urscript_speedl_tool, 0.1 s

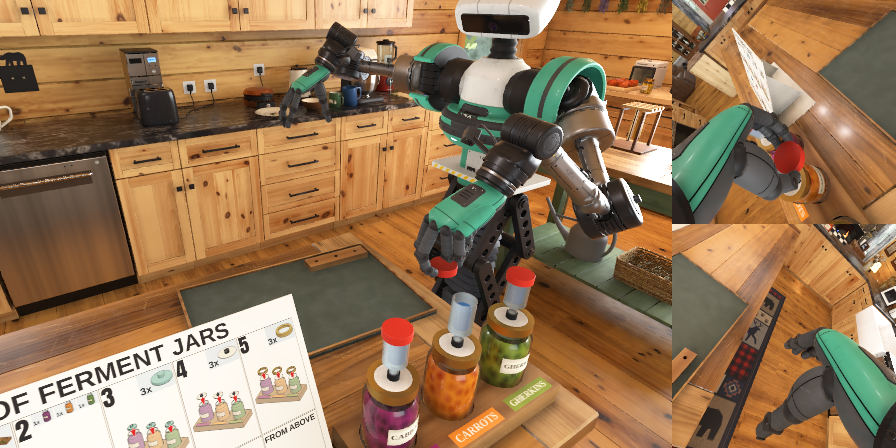R -70 276 1127, 0 100 1, -89 0 -46, 96, tips 15 -12 123, 21 106 124, 4 106 125, -13 107 122, -28 104 102. L 170 358 569, 0 100 2, 92 0 38, 35, tips 14 -20 124, 24 -70 125, 6 -70 125, -10 -42 56, -22 -41 51. Base. Camera 1547, 0 46 89, 100 -1 0

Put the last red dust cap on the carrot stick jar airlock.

speedl(in_tool([0.000, 0.000, 0.000, 0.00, 0.00, 0.00]), a=5) # right
rq_move(0) # right
set_thumb([0.000, 0.000, 0.000]) # right
set_index([0.000, 0.000, 0.000]) # right
set_middle([0.000, 0.000, 0.000]) # right
set_ring([0.000, 0.000, 0.000]) # right
set_little([0.000, 0.000, 0.000]) # right
speedl(in_tool([-0.160, -0.018, -0.038, 0.01, 0.03, -0.31]), a=5) # left
rq_move(201) # left
set_thumb([0.000, 0.000, 0.000]) # left
set_index([0.000, 0.000, 0.000]) # left
set_middle([0.000, 0.000, 0.000]) # left
set_ring([0.000, 0.000, 0.000]) # left
set_little([0.000, 0.000, 0.000]) # left
set_base([0.000, 0.000, 0.00])
